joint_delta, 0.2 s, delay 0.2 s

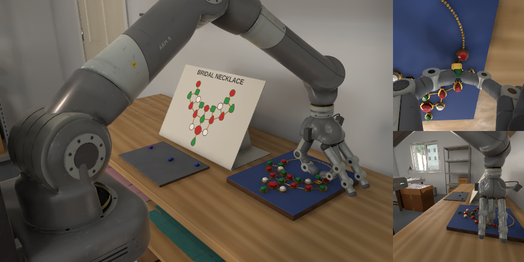R joints -12 53 -26 78 4 63 59, 714 -70 845, 0 -7 -100, -7 -100 7, 7, tips 0 -17 158, 30 114 165, 0 13 161, -30 114 165. Torso joints 726. Camera -102 -517 1324, 60 71 -36, 76 -65 -3

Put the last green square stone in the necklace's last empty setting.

R501511503500507487504493t500502499i500500500m500498498r500500500
